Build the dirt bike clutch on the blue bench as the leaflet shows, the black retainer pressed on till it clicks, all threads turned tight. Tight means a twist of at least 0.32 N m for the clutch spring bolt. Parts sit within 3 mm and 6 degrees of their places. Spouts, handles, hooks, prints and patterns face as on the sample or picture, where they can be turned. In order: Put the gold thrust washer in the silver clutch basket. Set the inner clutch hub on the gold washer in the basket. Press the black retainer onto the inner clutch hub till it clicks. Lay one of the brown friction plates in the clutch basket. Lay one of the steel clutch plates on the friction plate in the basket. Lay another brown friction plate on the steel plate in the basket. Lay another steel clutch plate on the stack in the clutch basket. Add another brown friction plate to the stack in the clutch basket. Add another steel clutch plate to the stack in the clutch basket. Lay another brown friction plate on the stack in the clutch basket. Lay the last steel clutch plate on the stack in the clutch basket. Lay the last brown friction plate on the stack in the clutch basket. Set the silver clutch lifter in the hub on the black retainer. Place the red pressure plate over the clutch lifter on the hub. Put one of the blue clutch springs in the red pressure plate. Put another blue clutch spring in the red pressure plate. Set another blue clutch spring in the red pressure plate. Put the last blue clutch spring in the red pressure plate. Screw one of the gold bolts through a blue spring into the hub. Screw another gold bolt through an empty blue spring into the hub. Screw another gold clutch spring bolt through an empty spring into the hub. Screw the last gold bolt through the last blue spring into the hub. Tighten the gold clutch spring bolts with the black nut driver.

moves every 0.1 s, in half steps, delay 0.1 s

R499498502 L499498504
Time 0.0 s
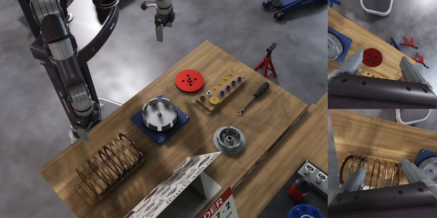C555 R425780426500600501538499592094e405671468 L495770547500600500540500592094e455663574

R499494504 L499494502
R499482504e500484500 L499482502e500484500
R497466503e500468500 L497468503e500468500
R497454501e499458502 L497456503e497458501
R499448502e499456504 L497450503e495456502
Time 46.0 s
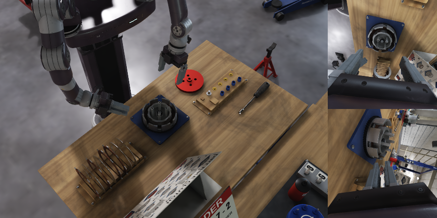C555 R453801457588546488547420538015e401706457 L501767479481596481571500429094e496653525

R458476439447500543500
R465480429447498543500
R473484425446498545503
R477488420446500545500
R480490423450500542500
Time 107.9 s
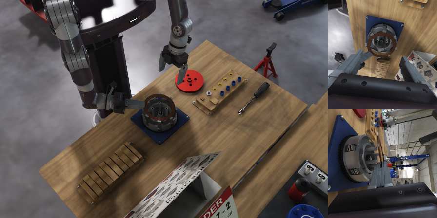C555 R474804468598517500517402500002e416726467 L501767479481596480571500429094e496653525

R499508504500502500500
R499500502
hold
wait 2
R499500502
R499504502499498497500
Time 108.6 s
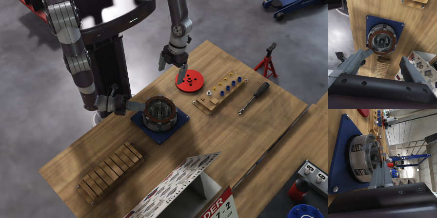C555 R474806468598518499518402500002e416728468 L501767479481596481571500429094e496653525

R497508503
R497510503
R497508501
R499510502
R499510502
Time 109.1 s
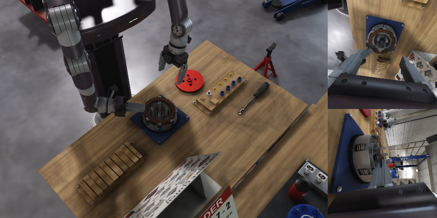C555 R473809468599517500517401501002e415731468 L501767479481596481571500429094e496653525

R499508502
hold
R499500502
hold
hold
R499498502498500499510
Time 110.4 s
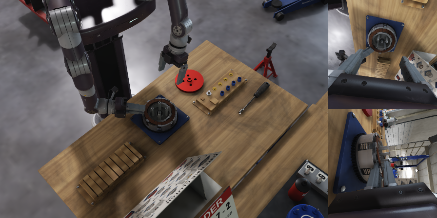C555 R473810468599516500516401501012e414732468 L501767479481596481571500429094e496653525

R469494504
R472494501
R483496500
hold
hold
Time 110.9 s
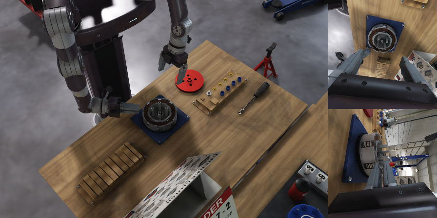C555 R467810468599516500516401501012e409732467 L501767479481596481571500429094e496653525

R501498503
R497496503 L501500503500500500496
R484488503 L512512508501500498500
R467476503 L527526514503500497490
R449460501502500501500 L545546522506500494500
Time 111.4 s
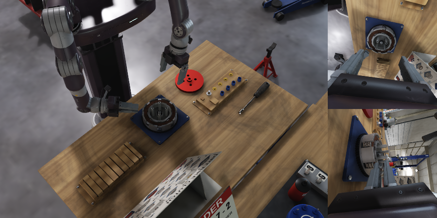C555 R463807468599517500517401501012e405729466 L504770480482597482570500429080e498655524

R438446502 L562562528507500492489
R434436501501500503500e429434497 L572572531508500490500e526528492
R434432503 L575576534508500490489
R434434503499498502500 L577578533508500490500
R438438502501498503500 L579578534510500491490
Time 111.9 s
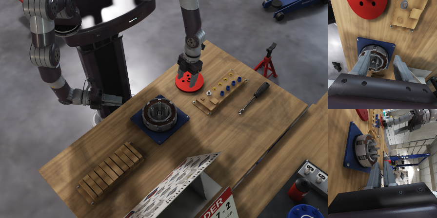C555 R445791467598520499520402500012e387712464 L522789488489599489570500429058e511671521

R451450502 L579576534510500489500
R466464501 L577576533508500488490
R481480500 L574574532508498488500
L570568530508498488496
R499498502500500500500 L555554525505500491500
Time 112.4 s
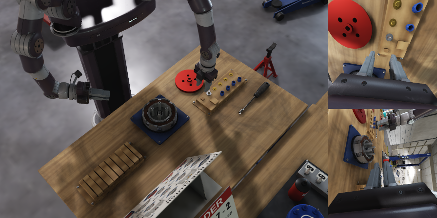C555 R437783467598520500520402499012e378703466 L543810496497600498571501429034e524690520

R501498503 L538536517503500492500
L520516511502500494500
hold
L499498502
hold
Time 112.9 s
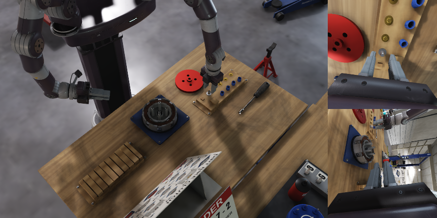C555 R437783467598521500521402499012e379703466 L548815499500600500570500429034e526695521

L500502500500500500490
L500512500
L499522502
L499526502
L499524502498500499494
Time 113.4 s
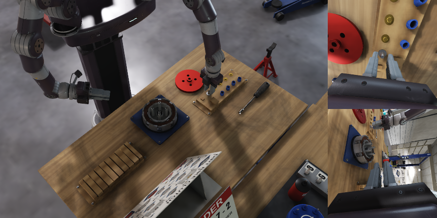C555 R437783467598521500521402499012e379703466 L548819499500600500570500429024e526699521

L499516502
L499506502
hold
L499500502
L501500503500500500482
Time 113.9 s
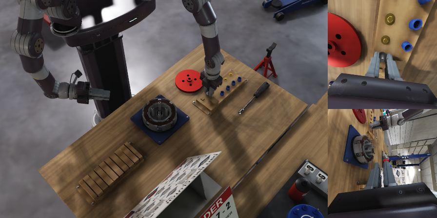C555 R437783467598521500521402499012e379703466 L548822499500600500570500429018e527701521

hold
L499498502
hold
L499492502
L499482502
L499474502
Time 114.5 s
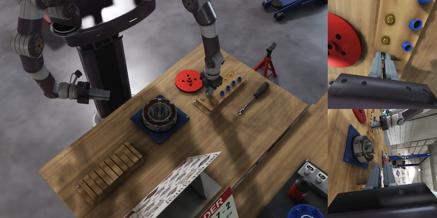C555 R437783467598521500521402499012e379703466 L548821499500600500570500429010e527700521

L499468502
L491460497
L476450490
L455446478
L429446465
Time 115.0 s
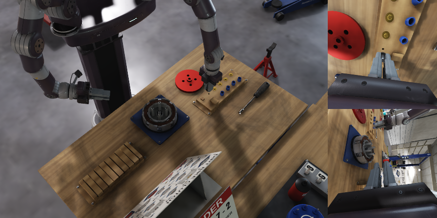C555 R437783467598521500521402499012e379703466 L544810497500600500570499429010e522689519

L413450457
L409454456
L408462454
L406470453
L404480452
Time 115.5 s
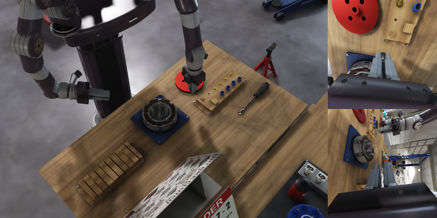C555 R437783467598520500520402499012e379703466 L521798484501600500570499429010e505678511

L403488450
L405494450
L408500454
L419506459
L437514468
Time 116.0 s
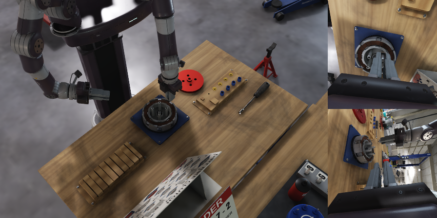C555 R437783467598521500521402499012e379703466 L496796471500600500570500429010e488679504

L460528482
L482544492
L496540499
L501520503
L501504503
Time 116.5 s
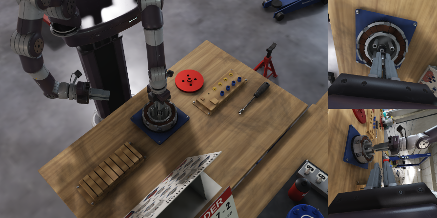C555 R437783467598521500521402499012e379703466 L489805466500600500570500429010e484687501

hold
hold
L499500502
L499506502
L499508504
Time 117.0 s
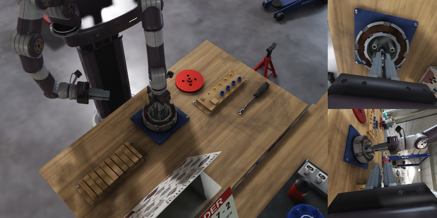C555 R437783467598520500520402499012e379703466 L488806466500600500570500429010e484688501

L499508504
L499508504
hold
L501502504
L501504503
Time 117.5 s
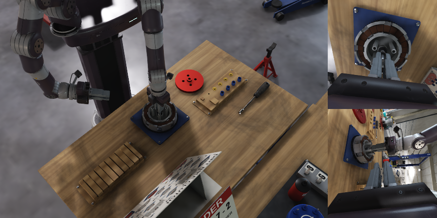C555 R437783467598520500520402499012e379703466 L488808466500600500570500429010e484689500

L501508503
L501510503
L501510503
L499508502
L499508502
